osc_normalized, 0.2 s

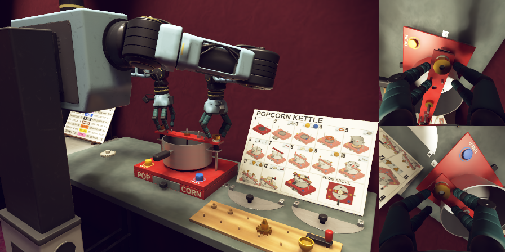R 477 -185 1016, 5 4 -100, -71 71 -1, 38, tips 18 -27 131, 19 27 131, -19 27 131, -19 -27 131. L 470 53 1016, 2 -8 -100, 97 25 0, 39, tips 19 27 131, 19 -27 131, -19 -27 131, -19 27 131. Base. Camera -400 -687 1301, 79 56 -25, 57 -82 -1

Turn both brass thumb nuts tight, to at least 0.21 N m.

[-0.049, 0.017, 0.000, 0.007, 0.013, 0.648, 0.31, 0.000, 0.000, 0.000, 0.000, 0.000, 0.000, 0.000, 0.000, 0.000, 0.000, 0.000, 0.000, 0.036, 0.030, -0.004, -0.004, 0.002, 0.648, 0.31, 0.000, 0.000, 0.000, 0.000, 0.000, 0.000, 0.000, 0.000, 0.000, 0.000, 0.000, 0.000, 0.000, 0.000, 0.000]
